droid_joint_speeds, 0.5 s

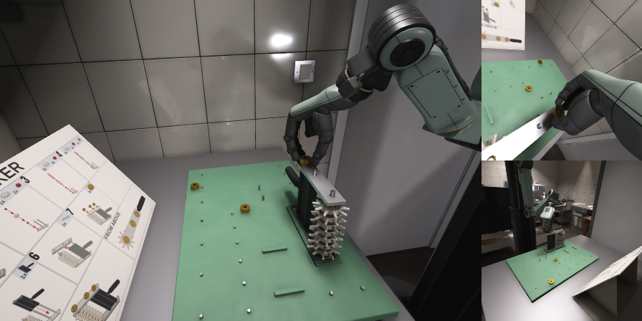R joints -18 0 127 -37 -108 52, 489 19 190, 0 -1 -100, 62 -78 0, 24, tips 19 34 149, 31 77 150, 8 77 150, -14 52 68. Torso joints 816. Base. Camera 631 481 422, 2 -89 -46, -100 0 -4

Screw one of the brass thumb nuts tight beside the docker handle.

[0.36, -0.20, 0.22, 0.73, 0.51, -1.08, 0.76, 0.000, 0.000, 0.000, 0.000, 0.000, 0.000, 0.000, 0.000, 0.000, 0.000, -0.006, 0.020, 0.000, 0.000, 0.000, 0.000]
